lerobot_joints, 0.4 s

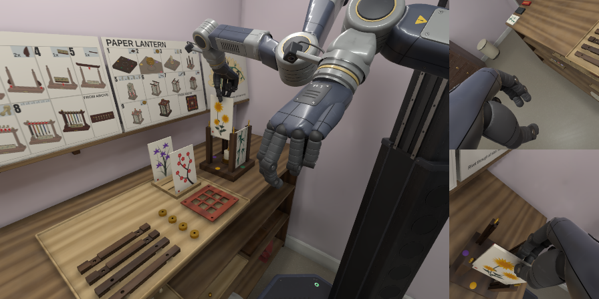R joints -42 44 79 90 -80 -94 84, 388 -357 325, 3 0 -100, -61 -79 -2, 0, tips 14 38 124, 21 52 124, 4 52 124, -10 40 66, -22 39 59. L joints -46 -27 12 132 -29 -91 66, 303 200 327, 0 0 -100, -82 -57 0, 34, tips 15 -22 125, 23 -71 125, 6 -71 125, -10 -40 66, -21 -39 60. Torso joints 835. Base. Camera 410 493 498, -4 -91 -41, -100 3 3
{"right_j1.pos": -42.0, "right_j2.pos": 44.4, "right_j3.pos": 78.8, "right_j4.pos": 90.3, "right_j5.pos": -79.8, "right_j6.pos": -93.8, "right_j7.pos": 84.0, "right_grip.pos": 0, "right_thumb_x.pos": 13.9, "right_thumb_y.pos": 37.7, "right_thumb_z.pos": 124.1, "right_index_x.pos": 20.9, "right_index_y.pos": 52.0, "right_index_z.pos": 124.4, "right_middle_x.pos": 4.4, "right_middle_y.pos": 52.5, "right_middle_z.pos": 123.5, "right_ring_x.pos": -9.9, "right_ring_y.pos": 40.1, "right_ring_z.pos": 66.1, "right_little_x.pos": -21.6, "right_little_y.pos": 39.2, "right_little_z.pos": 59.4, "left_j1.pos": -45.6, "left_j2.pos": -26.9, "left_j3.pos": 12.1, "left_j4.pos": 131.6, "left_j5.pos": -29.3, "left_j6.pos": -90.8, "left_j7.pos": 65.6, "left_grip.pos": 36, "left_thumb_x.pos": 15.1, "left_thumb_y.pos": -22.1, "left_thumb_z.pos": 124.5, "left_index_x.pos": 23.4, "left_index_y.pos": -71.5, "left_index_z.pos": 125.1, "left_middle_x.pos": 6.4, "left_middle_y.pos": -71.2, "left_middle_z.pos": 125.3, "left_ring_x.pos": -9.8, "left_ring_y.pos": -40.1, "left_ring_z.pos": 66.1, "left_little_x.pos": -21.4, "left_little_y.pos": -39.1, "left_little_z.pos": 59.8, "t1.pos": 834.6, "forward.pos": 0.0, "left.pos": 0.0, "turn_left.pos": 0.0}

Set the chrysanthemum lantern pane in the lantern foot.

{"right_j1.pos": -42.3, "right_j2.pos": 39.7, "right_j3.pos": 83.0, "right_j4.pos": 82.2, "right_j5.pos": -74.8, "right_j6.pos": -88.3, "right_j7.pos": 92.1, "right_grip.pos": 0, "right_thumb_x.pos": 14.0, "right_thumb_y.pos": 48.5, "right_thumb_z.pos": 120.2, "right_index_x.pos": 20.5, "right_index_y.pos": 46.0, "right_index_z.pos": 122.0, "right_middle_x.pos": 4.5, "right_middle_y.pos": 48.1, "right_middle_z.pos": 121.1, "right_ring_x.pos": -10.1, "right_ring_y.pos": 40.2, "right_ring_z.pos": 66.1, "right_little_x.pos": -21.3, "right_little_y.pos": 39.1, "right_little_z.pos": 59.7, "left_j1.pos": -45.6, "left_j2.pos": -26.9, "left_j3.pos": 12.1, "left_j4.pos": 131.5, "left_j5.pos": -29.3, "left_j6.pos": -90.8, "left_j7.pos": 65.6, "left_grip.pos": 36, "left_thumb_x.pos": 15.2, "left_thumb_y.pos": -21.9, "left_thumb_z.pos": 124.5, "left_index_x.pos": 23.4, "left_index_y.pos": -71.5, "left_index_z.pos": 125.1, "left_middle_x.pos": 6.4, "left_middle_y.pos": -71.1, "left_middle_z.pos": 125.1, "left_ring_x.pos": -10.2, "left_ring_y.pos": -40.1, "left_ring_z.pos": 65.9, "left_little_x.pos": -20.6, "left_little_y.pos": -39.4, "left_little_z.pos": 59.5, "t1.pos": 834.9, "forward.pos": 0.0, "left.pos": -0.1, "turn_left.pos": 0.0}
